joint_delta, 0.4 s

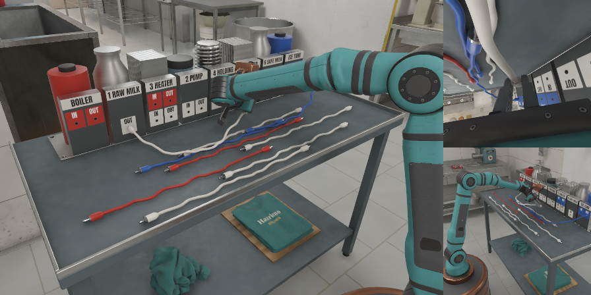R joints -35 13 99 -59 67 101, 776 286 67, 60 -54 -59, 67 75 0, 16. Camera -297 642 568, 84 -21 -51, -23 -97 2

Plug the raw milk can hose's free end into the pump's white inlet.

R468452544484320373484
